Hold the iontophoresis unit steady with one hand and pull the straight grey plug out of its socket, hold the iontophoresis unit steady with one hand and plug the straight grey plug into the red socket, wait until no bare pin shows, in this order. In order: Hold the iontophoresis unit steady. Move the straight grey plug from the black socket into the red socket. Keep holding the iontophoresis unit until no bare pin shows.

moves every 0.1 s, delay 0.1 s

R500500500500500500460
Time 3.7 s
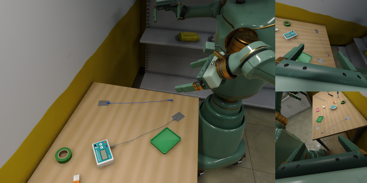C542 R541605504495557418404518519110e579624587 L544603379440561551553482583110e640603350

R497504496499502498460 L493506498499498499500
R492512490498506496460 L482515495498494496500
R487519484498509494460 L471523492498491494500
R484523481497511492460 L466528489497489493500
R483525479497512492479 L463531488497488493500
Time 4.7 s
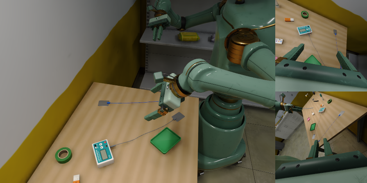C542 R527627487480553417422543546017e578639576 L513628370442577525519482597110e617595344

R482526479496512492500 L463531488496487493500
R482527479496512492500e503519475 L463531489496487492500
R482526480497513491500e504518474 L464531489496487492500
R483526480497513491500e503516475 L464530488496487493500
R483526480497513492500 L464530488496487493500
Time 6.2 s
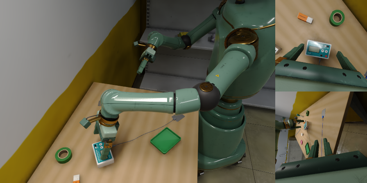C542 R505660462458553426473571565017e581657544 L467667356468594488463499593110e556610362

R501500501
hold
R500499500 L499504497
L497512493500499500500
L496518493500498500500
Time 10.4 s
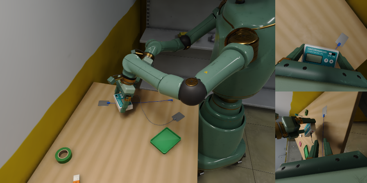C542 R501666451457553426474571566017e578653538 L482669417468594486462500593100e548612371

R499502496 L509501531
R500501496 L508503526501501500500
R500501497 L506505520
R500501498e497497501 L505506514
R500501498e495496504 L503505507
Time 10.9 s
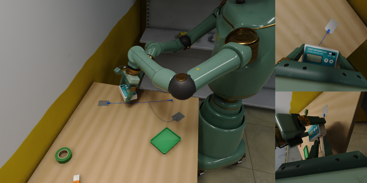C542 R501668448457552426474571566017e577652536 L487671434468594487463500593100e542614380

R500500499e496496504 L501503503
hold
hold
hold
hold
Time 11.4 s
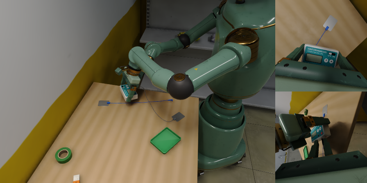C542 R500668448457553426474571566017e576651537 L487672435468594487463500593100e541615381

hold
hold
R501498500
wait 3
R502505496501501500500
R503511492502502501500
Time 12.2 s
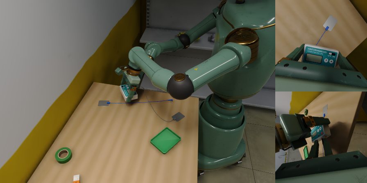C542 R501669448457553427474570566017e576652536 L487672435468594487463500593100e541615381

R502510492
R501506494e499499497
R500502497
hold
hold
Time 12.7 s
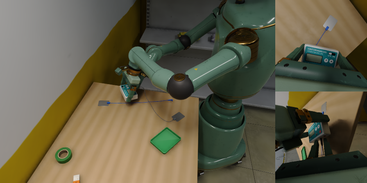C542 R501672445456553428474569567017e577652534 L487672435468594487463500593100e541615381

R501499500500500500483
hold
L501499500
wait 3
R503499501
R506499502
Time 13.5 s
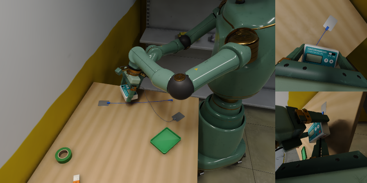C542 R501672445456554428474569567004e577652534 L487672435468594487463500593100e541615381

R508500503
R509500503
R508500503
R505499504
R501499507
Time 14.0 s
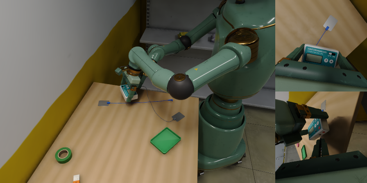C542 R504672446455553428474569567004e578654537 L487672435468594487463500593100e541615381

R498499510
R496500509
R495500507
R496499504
R497499501
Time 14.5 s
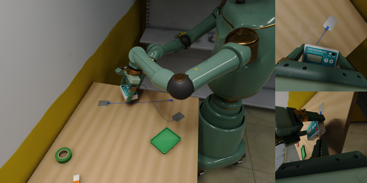C542 R503672451456554428474569567004e578654540 L487672435468594487463500593100e541615381

hold
hold
R500499500
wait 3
R500499500
hold
R499499500
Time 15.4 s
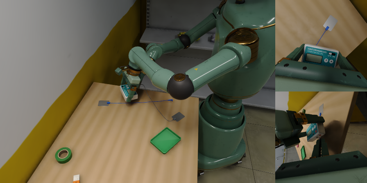C542 R502672450456553428474569567004e578653540 L487672435468594487463500593100e541615381

R498500499
R497500499
R497499499
R497499499
hold
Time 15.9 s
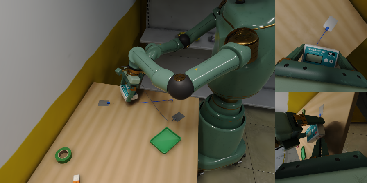C542 R500672450456554428474569567004e577652539 L487672435468594487462500593100e541615381

hold
hold
R498499499
R495499498
R494499497
R494499497 L503499501500501499500
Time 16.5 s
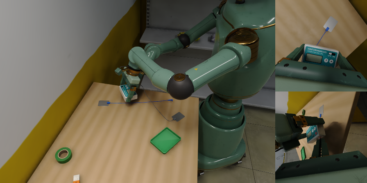C542 R499672449456554428475569567004e576651537 L486672435467594487462500592100e541615381

hold
L503499502
R501499501
R504499501
R503499501
